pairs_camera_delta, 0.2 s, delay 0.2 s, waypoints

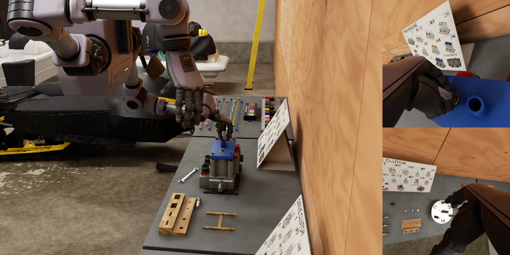R -29 -51 1051, -33 75 58, 62 63 -46, 96, tips 15 -12 123, 26 105 124, 5 106 125, -16 106 122, -40 102 103. L 161 53 2105, 2 94 34, -81 22 -54, 14, tips 14 -32 124, 22 -63 126, 5 -60 125, -11 -40 61, -27 -38 55. Base. Camera 1753, -2 -94 -33

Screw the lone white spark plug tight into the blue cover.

R: position x=+0 y=+0 z=+0 rotation rx=+0.4 ry=+0.0 rz=+0.2 thumb thumb_x=+0 thumb_y=+0 thumb_z=+0 | L: position x=+1 y=+0 z=+1 rotation rx=+0.7 ry=+43.7 rz=+15.4 grip=-14 thumb thumb_x=+1 thumb_y=-14 thumb_z=-4 index index_x=-1 index_y=+8 index_z=-2 middle middle_x=+0 middle_y=+7 middle_z=-3 ring ring_x=+0 ring_y=-1 ring_z=-3 little little_x=+0 little_y=+0 little_z=-1 | base forward=+0 left=+0 turn_left=+0.0
